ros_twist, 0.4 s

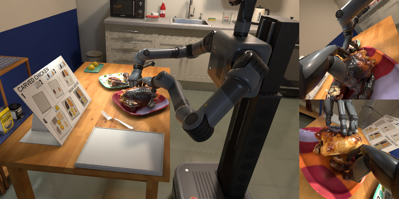R 499 -275 777, -12 16 -98, 50 86 8, 24, tips 17 18 124, 26 74 125, 6 44 75, -13 40 67. L 445 -149 838, 19 -31 -93, -48 80 -37, 96, tips 17 13 122, 29 -106 124, 6 -107 125, -18 -107 121. Base. Camera 501 996 1411, -6 -88 -48, -100 4 5

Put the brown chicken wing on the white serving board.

right_twist: {linear: {x: -0.001, y: 0.001, z: -0.002}, angular: {x: 0.00, y: 0.00, z: 0.00}}
right_gripper: {position: 0.010}
right_thumb: {thumb_x: 0.000, thumb_y: 0.031, thumb_z: 0.000}
right_index: {index_x: -0.002, index_y: -0.027, index_z: 0.001}
right_middle: {middle_x: 0.000, middle_y: 0.000, middle_z: 0.000}
right_ring: {ring_x: 0.000, ring_y: 0.000, ring_z: 0.000}
left_twist: {linear: {x: 0.000, y: 0.000, z: 0.000}, angular: {x: 0.00, y: 0.00, z: 0.00}}
left_gripper: {position: 0.096}
left_thumb: {thumb_x: 0.000, thumb_y: 0.000, thumb_z: 0.000}
left_index: {index_x: 0.000, index_y: 0.000, index_z: 0.000}
left_middle: {middle_x: 0.000, middle_y: 0.000, middle_z: 0.000}
left_ring: {ring_x: 0.000, ring_y: 0.000, ring_z: 0.000}
cmd_vel: {linear: {x: 0.000, y: 0.000}, angular: {z: 0.000}}
